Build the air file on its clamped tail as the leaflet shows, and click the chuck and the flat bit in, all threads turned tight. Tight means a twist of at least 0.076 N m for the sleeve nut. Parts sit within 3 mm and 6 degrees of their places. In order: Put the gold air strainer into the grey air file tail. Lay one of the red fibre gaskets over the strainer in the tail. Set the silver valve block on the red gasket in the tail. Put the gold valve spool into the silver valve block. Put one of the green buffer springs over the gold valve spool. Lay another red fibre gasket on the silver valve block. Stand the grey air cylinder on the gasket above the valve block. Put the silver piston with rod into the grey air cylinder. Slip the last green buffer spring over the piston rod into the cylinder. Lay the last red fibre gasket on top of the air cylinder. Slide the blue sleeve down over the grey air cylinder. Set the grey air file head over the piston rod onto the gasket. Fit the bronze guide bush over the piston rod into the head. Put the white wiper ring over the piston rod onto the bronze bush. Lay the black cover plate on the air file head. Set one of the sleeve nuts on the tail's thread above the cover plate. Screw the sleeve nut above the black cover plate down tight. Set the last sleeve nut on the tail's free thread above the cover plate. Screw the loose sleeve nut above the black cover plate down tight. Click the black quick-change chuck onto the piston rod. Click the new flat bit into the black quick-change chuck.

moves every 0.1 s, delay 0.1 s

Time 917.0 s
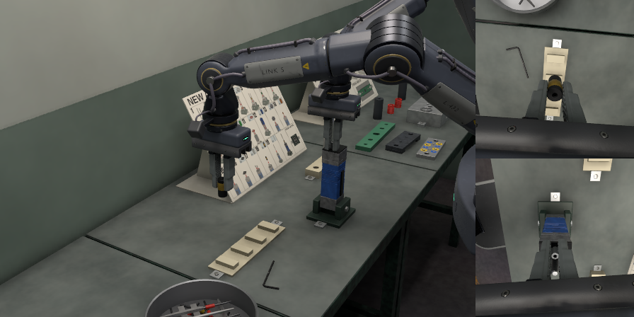C525 R550632560500600500418500557008e616536581 L487630508500600500417500555018e560555484

R499500503500559500500
R499500504500555500510
R500499503500535500505
R500499502500511500500
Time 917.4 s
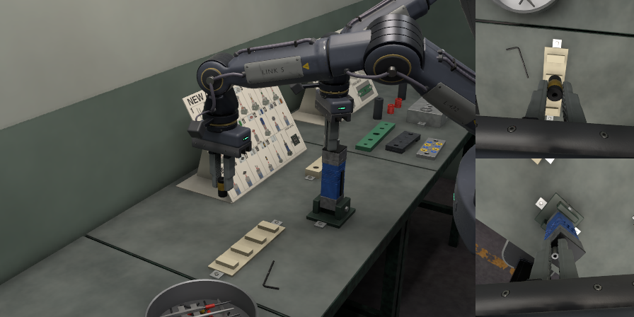C525 R550632561500600499486501599008e618536574 L487630508500600500417500555018e560555484

R501499500500480500500e498501503
R502500498500454500500
R503499498500444501500
R504499499500441501500
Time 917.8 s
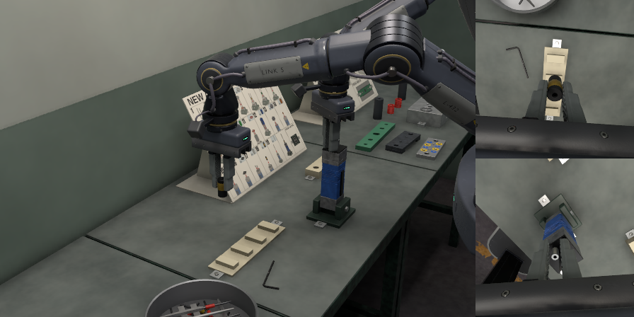C525 R549633560500600500449501586013e617536575 L487630508500600500417500555018e560555484

R504499499500440500500
R504499499500442500500
R505500500500443501500e496502516
R505500500500446501486e497502514
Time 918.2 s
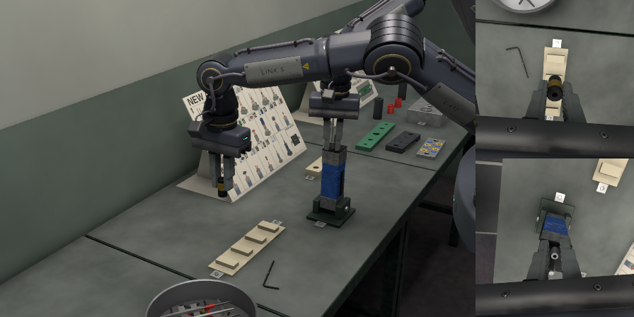C525 R551632560500600500401500514013e616537584 L487630508500600500417500555018e560555484

R503499500500464500500e497502510
R502499501500488500500
R500499501500520500500
R499499501500546500500
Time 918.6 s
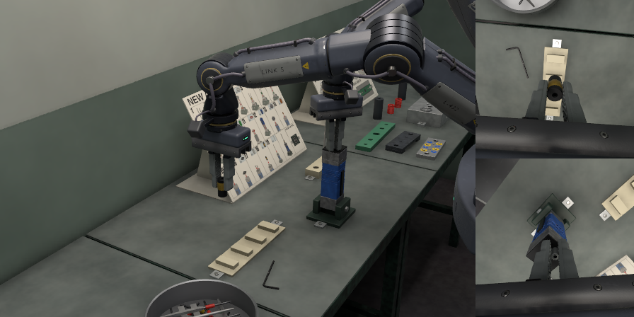C525 R551632560500600500403500476008e615537588 L487630508500600500417500555018e560555484

R498499501500558500500
R498499502500560500500
R499499503500559500500
R499499503500559500500e503501479
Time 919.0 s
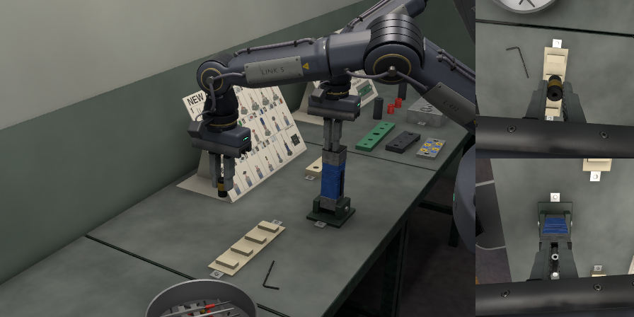C525 R550633560500600500418500557008e616536581 L487630508500600500417500555018e560555484

R499499504500559500500
R500499504500555500510
R501499503500537500506
R501499502500511500500
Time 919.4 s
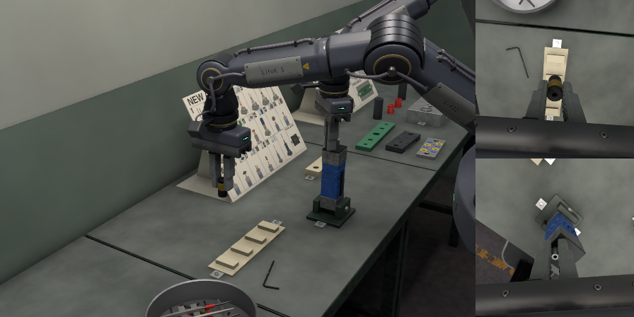C525 R549633561500600499487500599008e618536573 L487630508500600500417500555018e561555484

R502499500500479500500
R502499498500454500500
R503500498500443500500e495501515
R504500498500441500500
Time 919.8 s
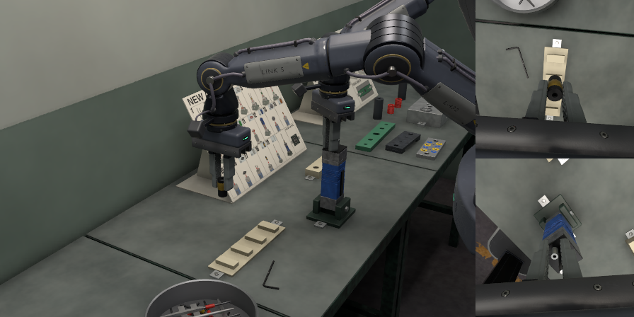C525 R549632561500600499449501586014e617536576 L487630508500600500417500555018e561555484

R504499498500441501500
R504499499500442501500
R505499500500441500500
R505499501500446500486
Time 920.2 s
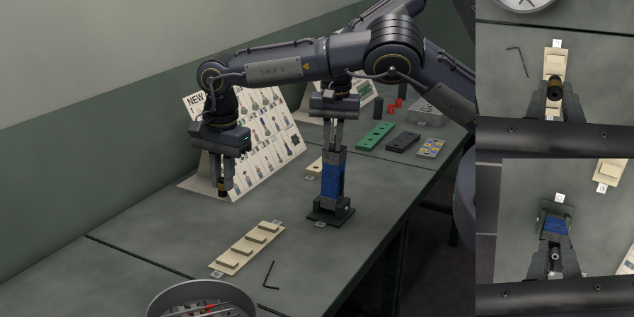C525 R551633560500600500401500514014e616536583 L487630508500600500417500555018e560555484

R503499501500464501500
R502499500500488501500
R500499500500520500500
R499499500500546500500e502499482
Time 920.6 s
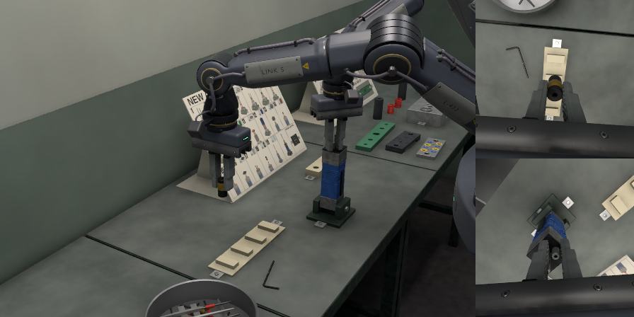C525 R551632560500600500403500477010e615537589 L487630508500600500417500555018e560555484

R498500501500557500500
R498500502500559500500
R499500503500558500500
R499500503500559499500
